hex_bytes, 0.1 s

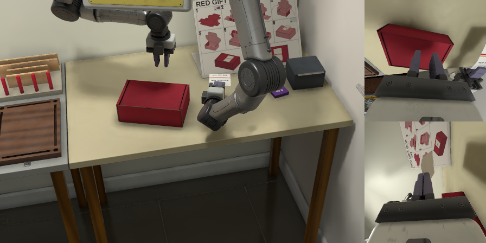R 93 1094 1494, 20 0 98, 0 100 0, 0. L -106 1043 1580, 0 100 0, 98 0 -18, 23. Base. Camera 1216, -2 64 77, 100 3 0

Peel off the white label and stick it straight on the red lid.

6B57FE7767FD833801FFF800800800800800800C19800800800
